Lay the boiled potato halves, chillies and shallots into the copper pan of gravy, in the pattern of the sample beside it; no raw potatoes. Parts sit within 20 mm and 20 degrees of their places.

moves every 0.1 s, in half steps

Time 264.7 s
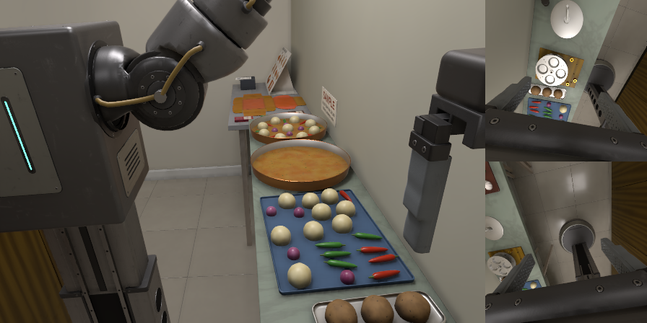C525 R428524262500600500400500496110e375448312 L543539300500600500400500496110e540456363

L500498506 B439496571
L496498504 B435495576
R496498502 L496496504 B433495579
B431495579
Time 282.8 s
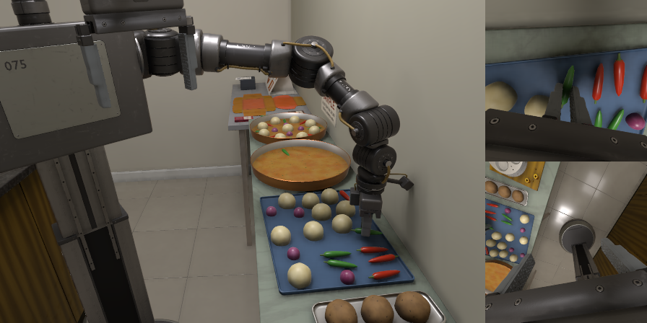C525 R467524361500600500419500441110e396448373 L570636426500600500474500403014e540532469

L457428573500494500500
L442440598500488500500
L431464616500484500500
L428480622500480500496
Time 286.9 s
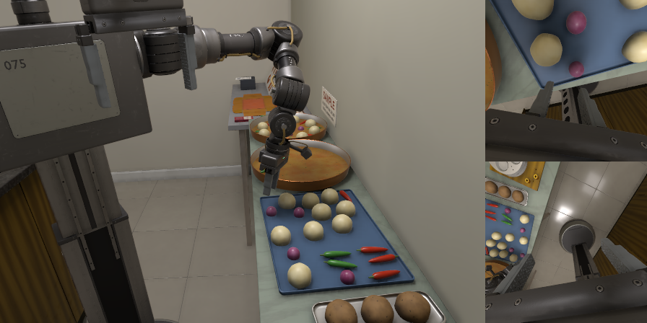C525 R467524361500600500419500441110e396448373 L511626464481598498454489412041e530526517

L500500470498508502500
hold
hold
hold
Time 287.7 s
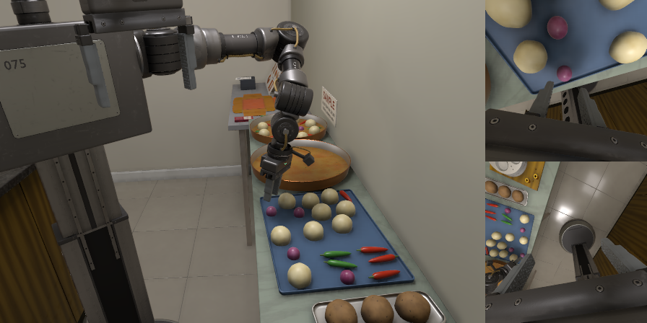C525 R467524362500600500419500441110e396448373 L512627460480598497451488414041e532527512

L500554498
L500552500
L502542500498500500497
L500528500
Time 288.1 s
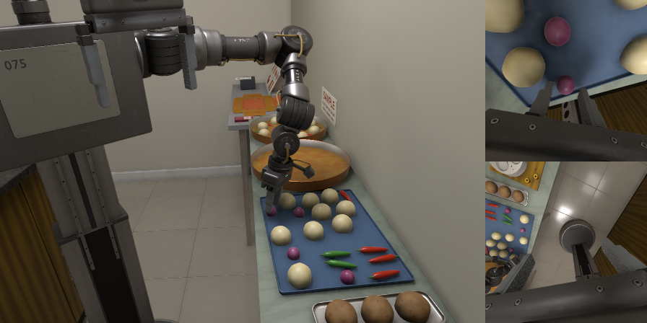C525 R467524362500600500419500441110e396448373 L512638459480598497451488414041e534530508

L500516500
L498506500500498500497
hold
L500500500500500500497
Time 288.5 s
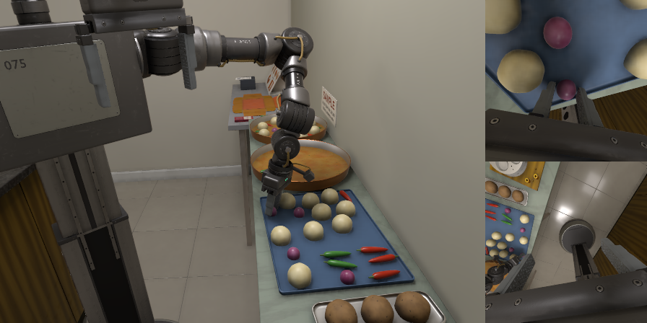C525 R467524362500600500419500441110e396448373 L512640459480598497452487413035e534531507

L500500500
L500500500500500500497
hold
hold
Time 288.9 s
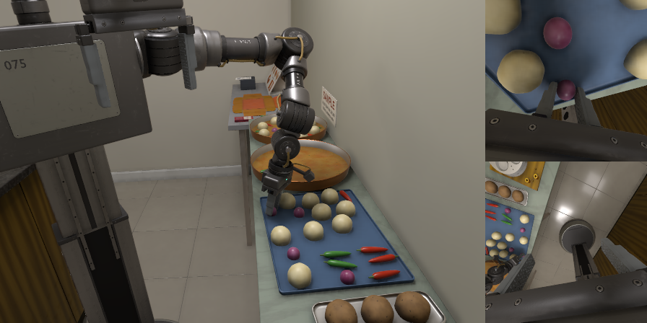C525 R467524362500600500419500441110e396448373 L512640459480598497452487413030e534531507

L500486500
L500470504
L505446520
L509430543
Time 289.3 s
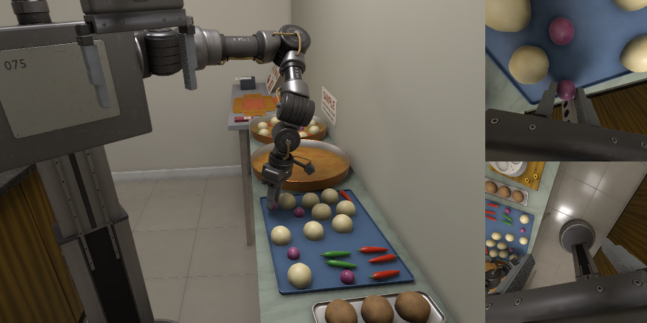C525 R467524361500600500419500441110e396448373 L513633462480598497452487413030e533529511

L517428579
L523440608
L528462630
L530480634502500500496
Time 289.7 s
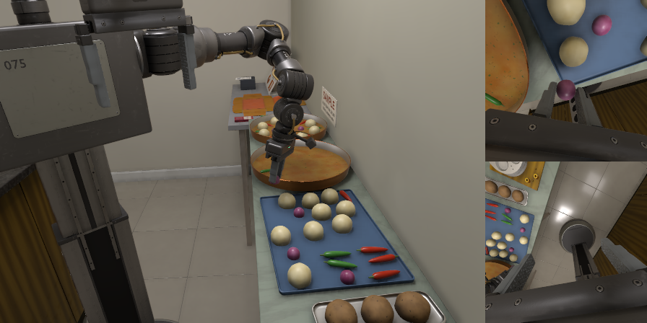C525 R467524362500600500419500441110e396448373 L517623482480598496452487413031e520525532

L531492638502500500509
L533498636502500498497e419494575
L533506636502500498496e430492560
L532516634502500498509e447494545
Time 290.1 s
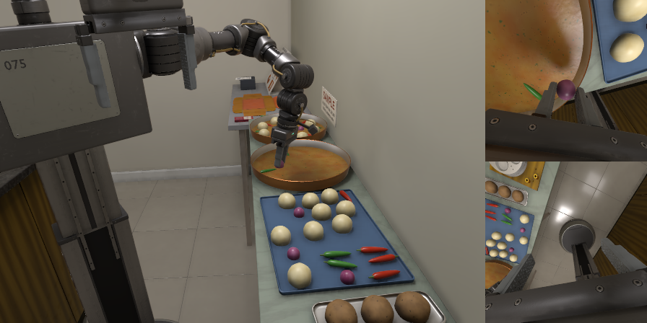C525 R467524362500600500419500441110e396448373 L524623507480598497452487413031e505524548

L530532630e464496528
L527548616e481502513
L520558587e502510500
L514558557e515512491
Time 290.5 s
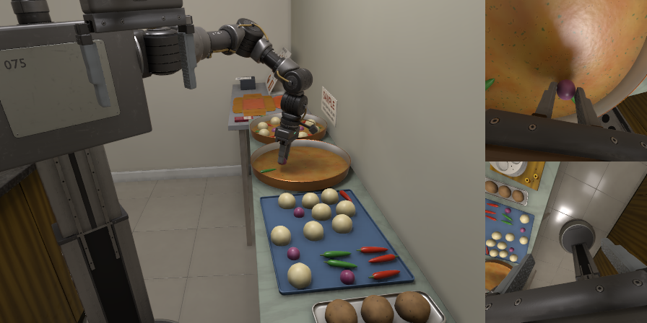C525 R467524362500600500419500441110e396448373 L528631527480598497452488413030e500524551

L508550525e517514487
L501538508e515514489
L500524500
L498514500500500500512
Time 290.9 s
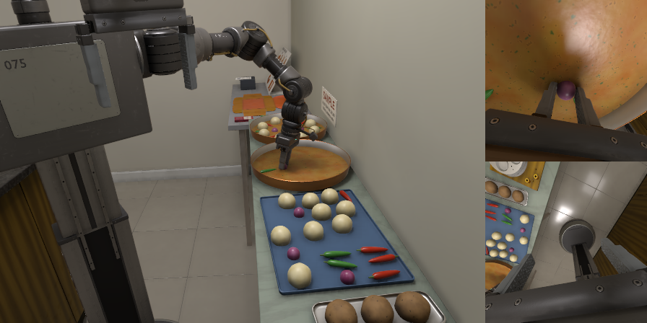C525 R467524362500600500419500441110e396448373 L529639530481598498452488413038e503526549

L500508500
hold
hold
hold
L498500500
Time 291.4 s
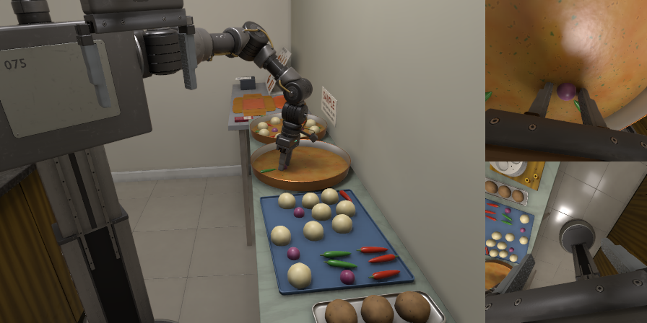C525 R467524362500600500419500441110e396448373 L529640530481598498452488413042e504526548

hold
hold
hold
L500484500
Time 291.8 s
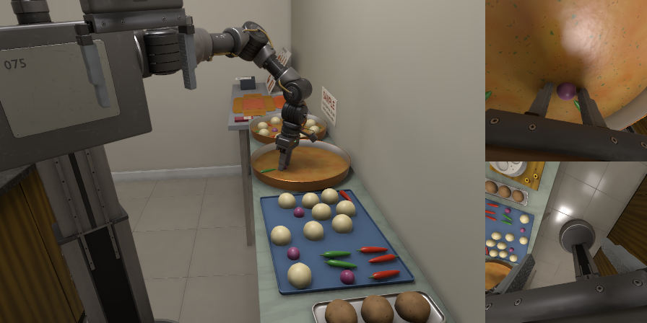C525 R467524362500600500419500441110e396448373 L529640530481598498452488413042e504526548

L500466496
L497444482
L497430458500502500504
L493432421500504498500
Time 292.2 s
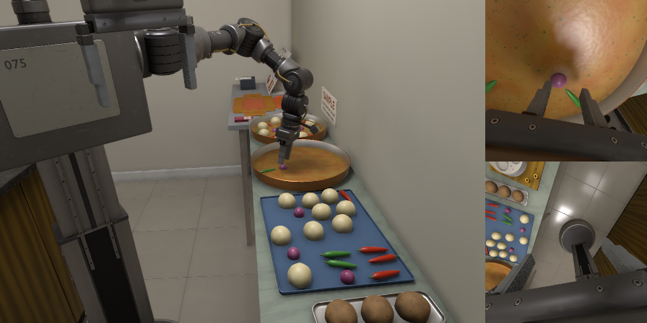C525 R467524362500600500419500441110e396448373 L529631527481598498452488413046e501523551

L493444385498508496500e517498489
L491466359498510494500e540510470
L494482349498512494500e563514450
L492496349498514494500e579510431
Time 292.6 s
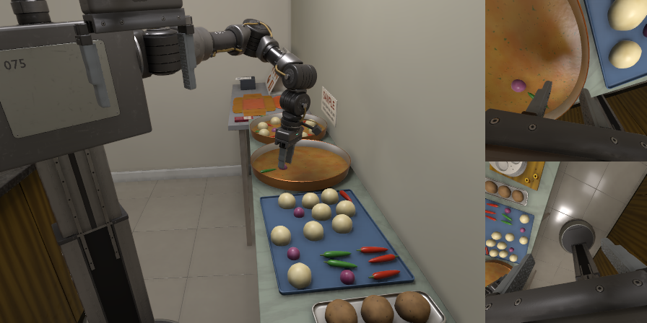C525 R467524362500600500419500441110e396448373 L527623499485599498445490417046e507524546

L491504351499514492500e586508415
L491506351499516492500
L491508351499516492500
L491508351499516492500
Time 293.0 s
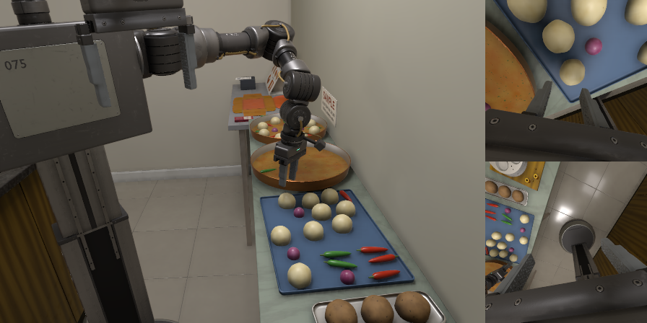C525 R467524362500600500419500441110e396448373 L526624471490600499436493423046e524525527

L491508351499516492500
L491508351499516492500e566508348
L491508351499514492500e554506341
L491506351501514492500e542502338
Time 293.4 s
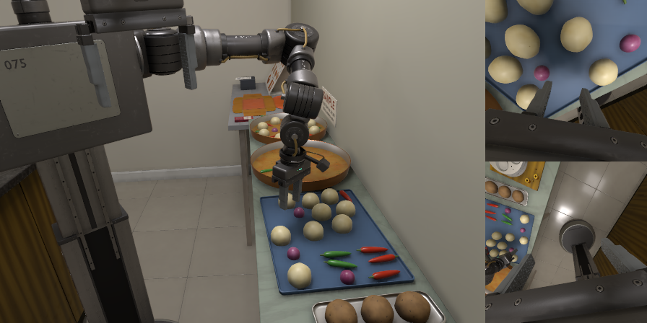C525 R467524362500600500419500441110e396448373 L524626443495600500429496430046e537527499

L491506353501512492500e526508337
L491504361500512494500e514506351
L490506377500508494500e502508370
L494502407498506496500e496506406
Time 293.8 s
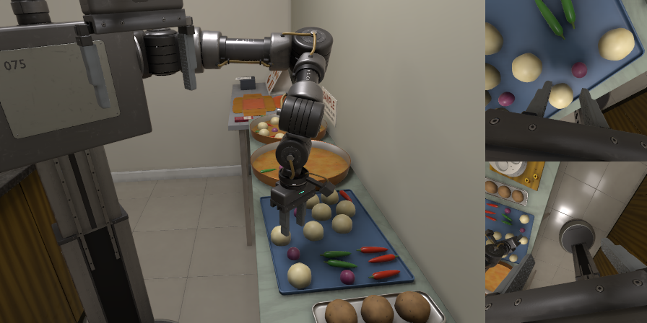C525 R467524361500600500419500441110e396448373 L523627418499600501424500435046e540528470

L496502440e496502442
L498500474
hold
hold
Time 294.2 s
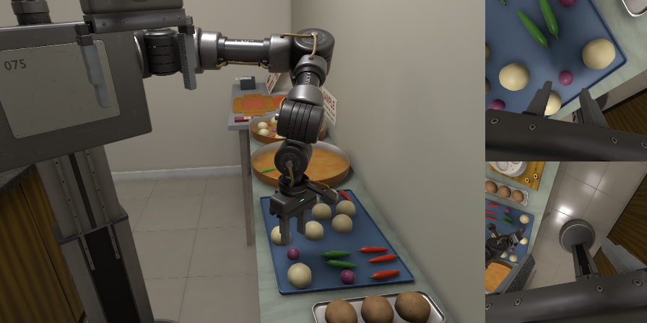C525 R467524362500600500419500441110e396448373 L522627412500600500424500436046e540528462

hold
hold
L500512500
L500524500
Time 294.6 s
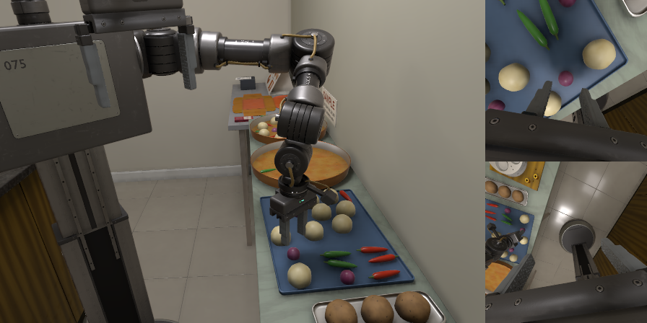C525 R467524361500600500419500441110e396448373 L522629412500600500423500436046e540529462

L500542500
L500552500
L500552500
L500540498500500500497
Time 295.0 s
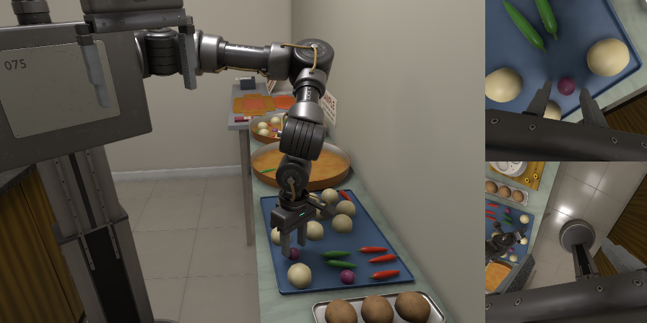C525 R467524362500600500419500441110e396448373 L522638412500600500423500436046e539534461

L500526498500500500496
L500516500
L500506500500500500497
hold
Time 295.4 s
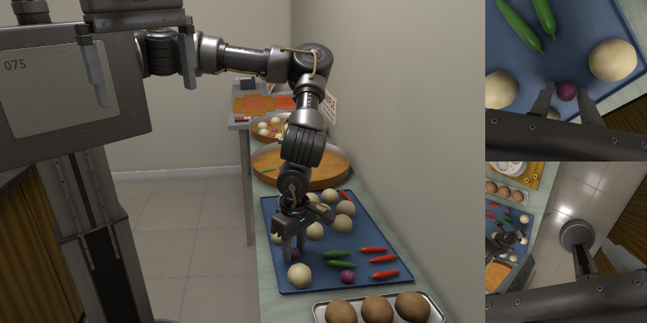C525 R467524362500600500419500441110e396448373 L522641412500600500424500436039e538537460

L498500500500500500497
hold
L498500500500500500497
hold
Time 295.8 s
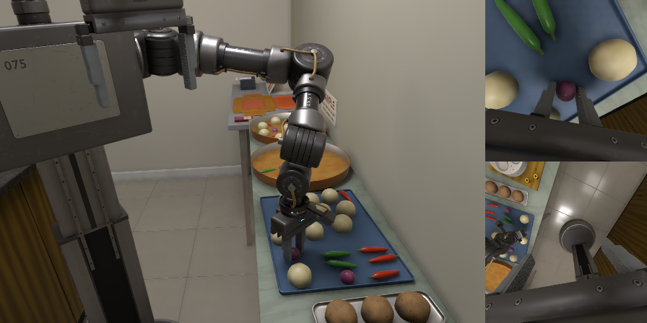C525 R467524362500600500419500441110e396448373 L522641412500600500424500436033e538537460

L500498500500500500497
hold
hold
L500500502500500500497
L500498500
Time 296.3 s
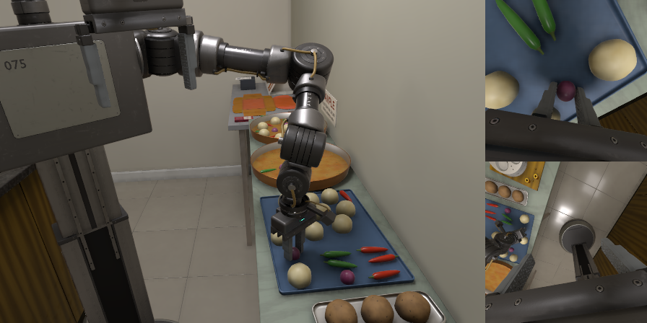C525 R467524362500600500419500441110e396448373 L522641412500600500424500436030e538537460

L500486500
L500466504
L502440528
L506424557e512446567
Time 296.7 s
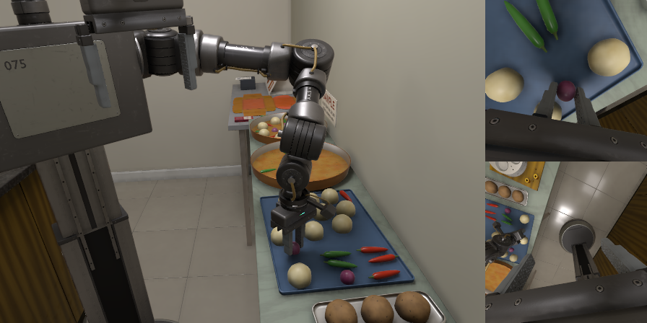C525 R467524361500600500419500441110e396448373 L523635413500600500424500436030e539534463

L512428597
L514442625
L517468643
L519484647
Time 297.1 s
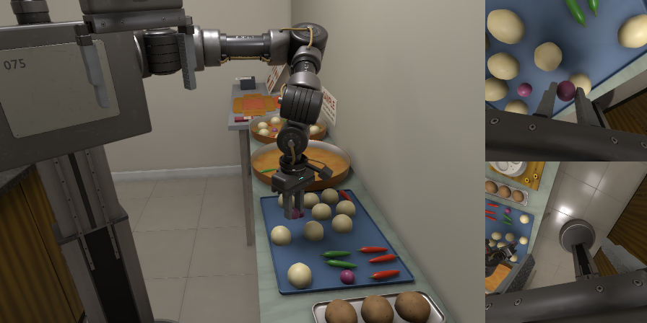C525 R467524361500600500419500441110e396448373 L525624431500600500423500436030e540526486

L519496649
L517498647
L517500649
L519500649
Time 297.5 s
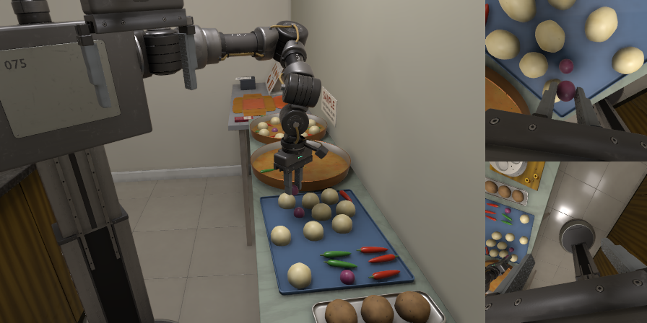C525 R467524362500600500419500441110e396448373 L528623459500600500423499436030e530525517

L519500649
L519500647e404502620
L519500649502500498500e399506612
L517500647e402502594
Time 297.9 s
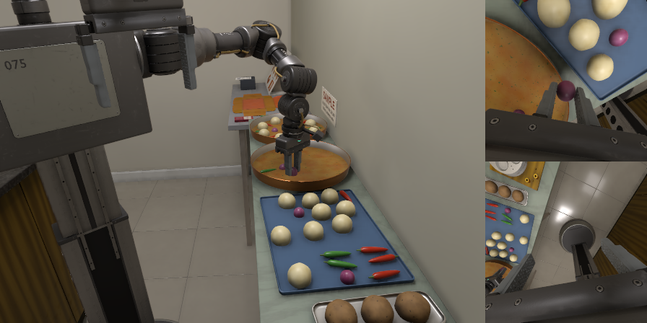C525 R467524362500600500419500441110e396448373 L533623491500600500424500436030e512525541

L517500649e407494578
L519500647e416488563
L519502647e425488549
L519508647e442492536
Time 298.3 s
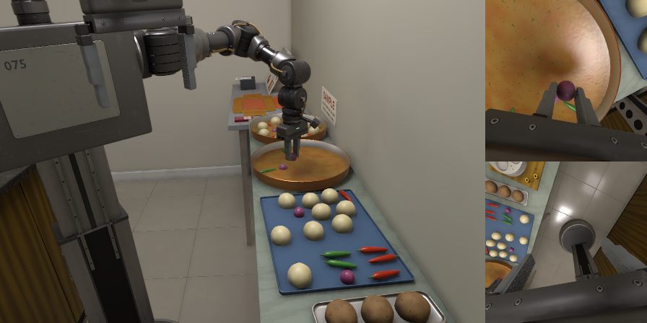C525 R467524362500600500419500441110e396448373 L536623516500600500423500436030e496524554

L519524643
L518542633
L513556605
L509562575
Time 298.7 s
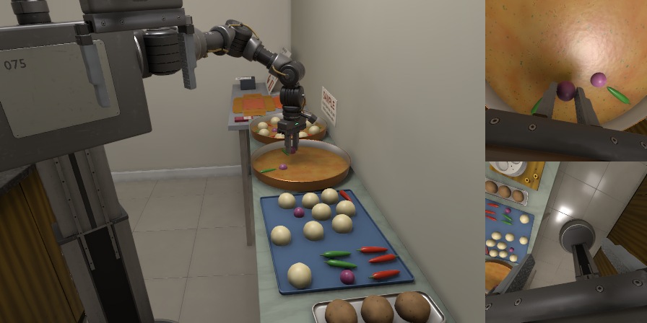C525 R467524362500600500419500441110e396448373 L539630545500600500424500436030e491524557

L508556537
L503544514
L500530502
L498518498500500500514
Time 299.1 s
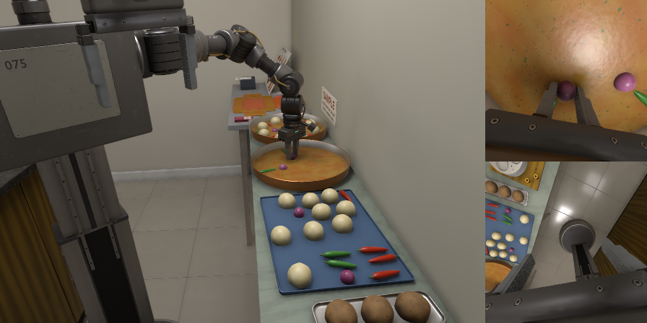C525 R467524362500600500419500441110e396448373 L540639550500600500423500436030e494529555

hold
L500502498
hold
hold
hold
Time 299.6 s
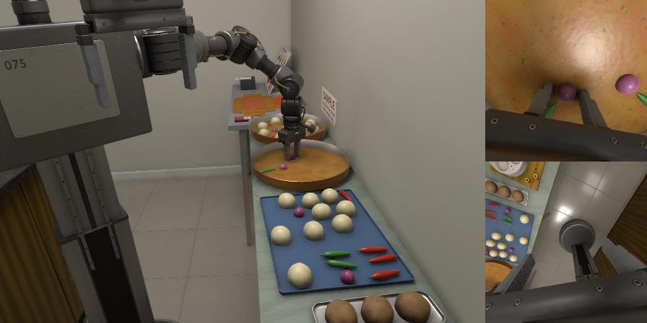C525 R467524362500600500419500441110e396448373 L540641550500600500423500436044e494529554

L498484500
L498466496e485486509
L497442478e481476513
L495428450500500500503
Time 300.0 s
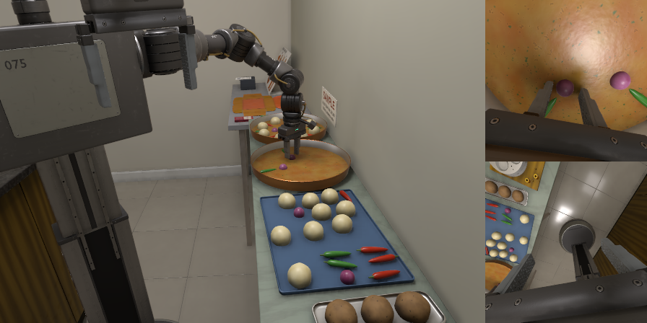C525 R467524362500600500419500441110e396448373 L540635549500600500423500436044e492527556

L492432409
L490448375
L489470353
L488488347e556512466
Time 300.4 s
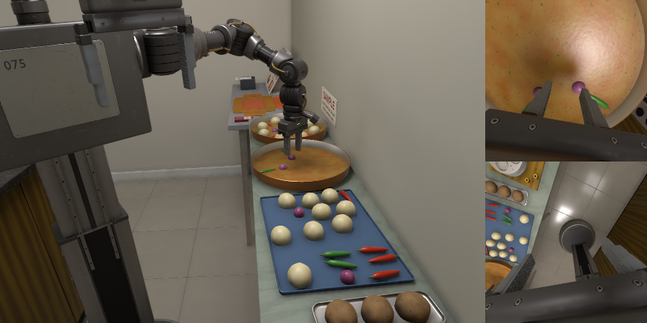C525 R467524362500600500419500441110e396448373 L538625528500600500423501436047e494523555

L488500345e569514454
L488506347e582514439
L488508347e595508420
L486508347e598504408
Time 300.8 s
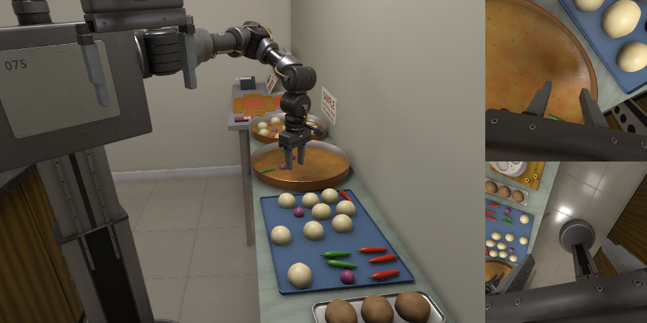C525 R467524362500600500419500441110e396448373 L536625499500600501423501436047e509525544

L486508345
L488508347
L489508355
L488506373
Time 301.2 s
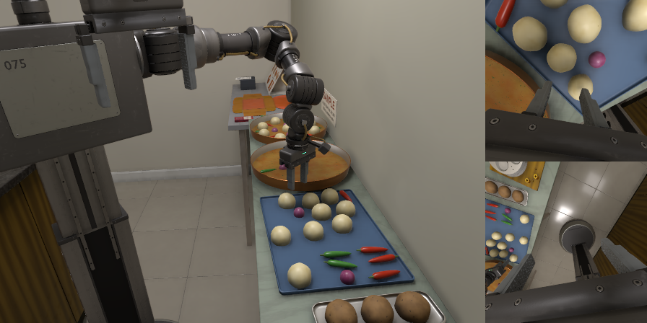C525 R467524362500600500419500441110e396448373 L534627470500600501423501436047e527526521

L490502403
L494500437
L496500470
hold
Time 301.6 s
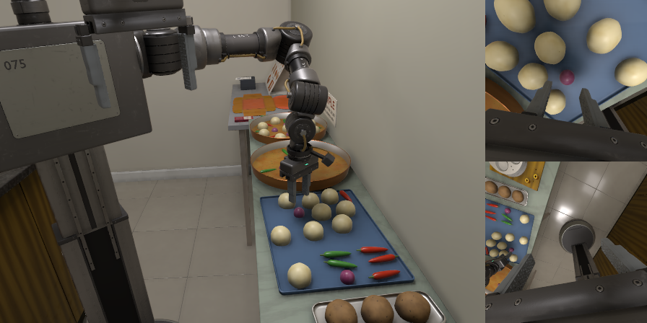C525 R467524361500600500419500441110e396448373 L532627457500600501423500436047e534526508

hold
hold
hold
L502510500
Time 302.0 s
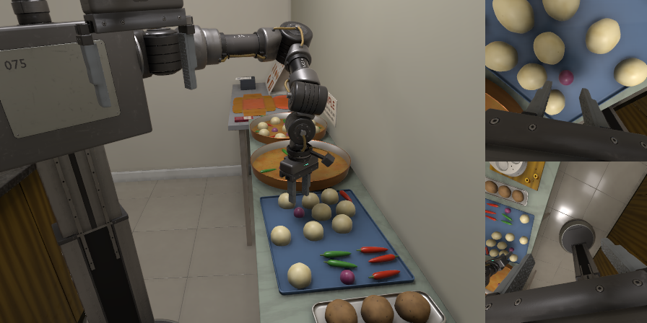C525 R467524362500600500419500441110e396448373 L532628456500600500423500436047e534526508

L502524500500500498500
L502542500
L500552500
L500550500e507512478
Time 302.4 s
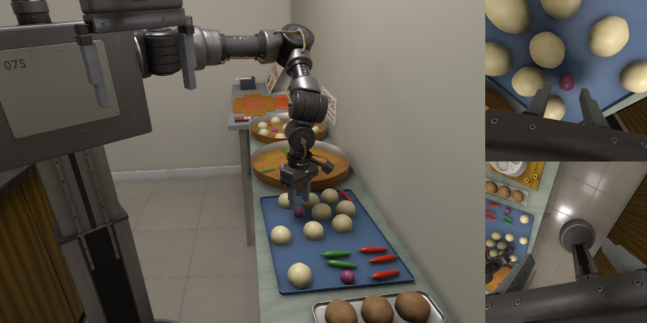C525 R467524362500600500419500441110e396448373 L533633456501600500423501436047e535528505

L500540500498500500497e505508482
L500524500e503504492
L498514500
L498506500500500500497
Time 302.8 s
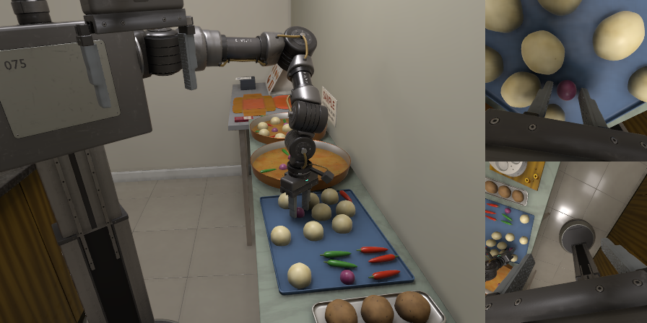C525 R467524362500600500419500441110e396448373 L533640456501600500423500436044e536530502

hold
L500500500500500500497
hold
L500500500500500500497
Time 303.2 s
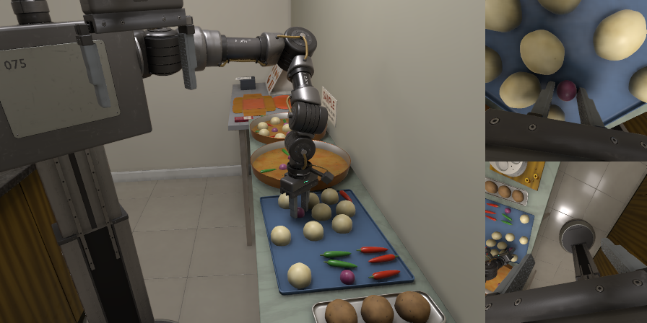C525 R467524362500600500419500441110e396448373 L533641456501600500423500436038e536530502

hold
L500500500500500500497
hold
L500498500500500500497
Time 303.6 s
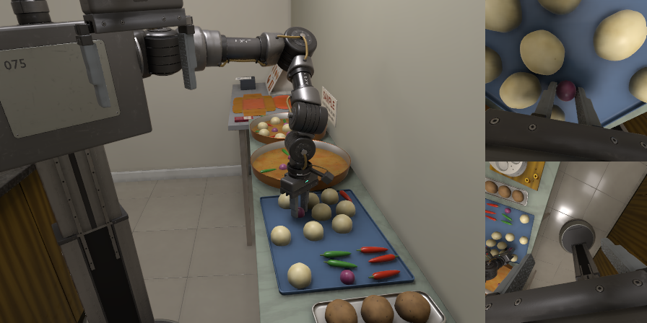C525 R467524362500600500419500441110e396448373 L533641456501600500423500436032e536530502

hold
L498496500
L498486500
L500468504
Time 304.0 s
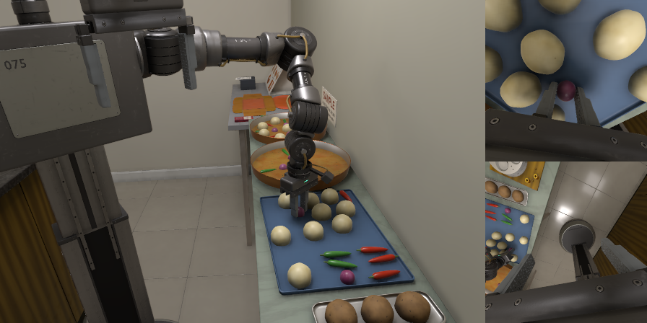C525 R467524362500600500419500441110e396448373 L533640456501600500423500436030e536530503

L507442522
L513426551
L522428590
L529444618
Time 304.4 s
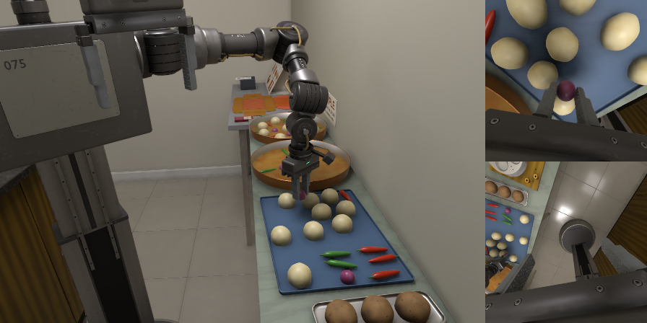C525 R467524361500600500419500441110e396448373 L535628464501600500423500436030e530526516

L533466638
L535484645e417504611
L535498645e422508591
L535508641502500500500e431510572
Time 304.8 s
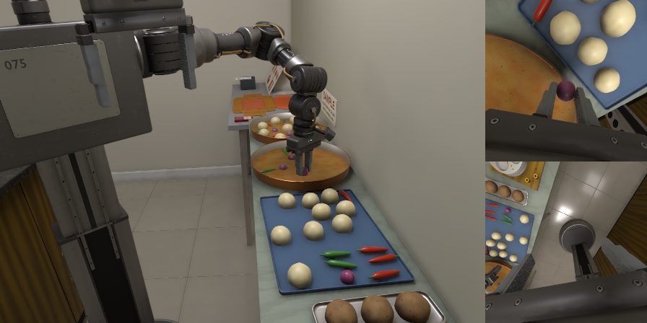C525 R467524362500600500419500441110e396448373 L542623491500600499423500436030e515526538

L533526636
L532544626
L526558600
L520562569
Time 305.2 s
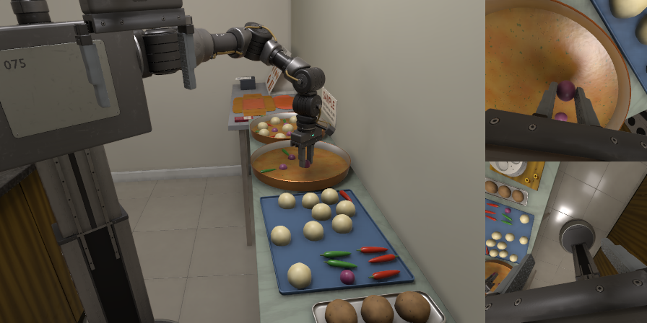C525 R467524362500600500419500441110e396448373 L548631515500600500423500436030e508526545

L510554535
L503542512
L500526500
L498516498500500500513
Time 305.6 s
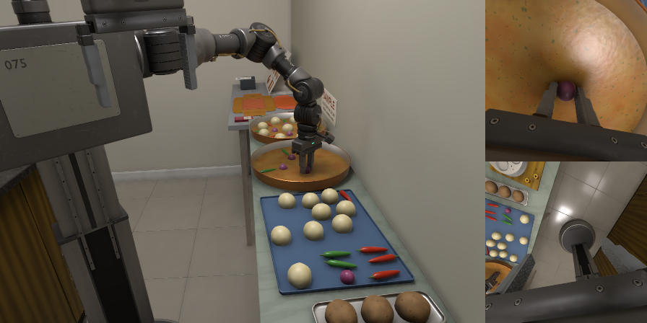C525 R467524362500600500419500441110e396448373 L549639519500600500423500436030e510527542

hold
L500504500e506494494
hold
hold
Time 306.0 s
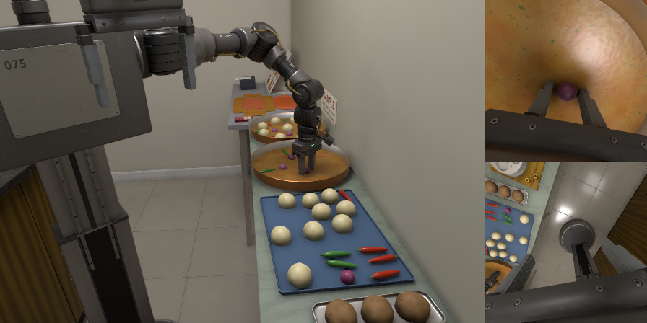C525 R467524362500600500419500441110e396448373 L549641520500600500423500436043e512527541

hold
hold
L498498500
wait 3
L500486500
